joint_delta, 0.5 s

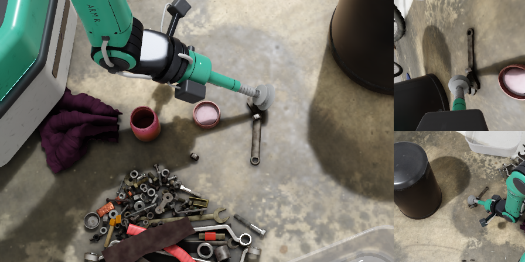R joints 10 75 32 71 -11 -50 90, 605 -55 30, 78 1 -62, -62 -1 -78, 40. Torso joints 114. Camera 570 -417 895, -8 32 -94, 99 9 -5

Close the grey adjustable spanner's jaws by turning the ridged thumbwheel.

R515517495480483507503500
